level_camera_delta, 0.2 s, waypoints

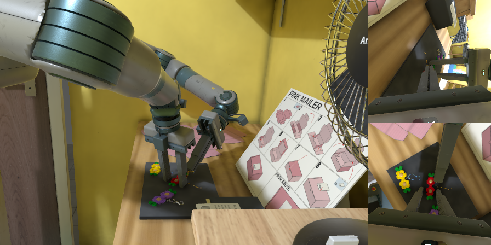R -7 393 737, 14 97 20, 83 0 -56, 43. L 37 372 770, -45 59 -67, -33 -81 -49, 2. Base. Camera 416, 1 30 96, 100 -5 0

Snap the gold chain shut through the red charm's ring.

R500489499500501501503 L492504507500500500498
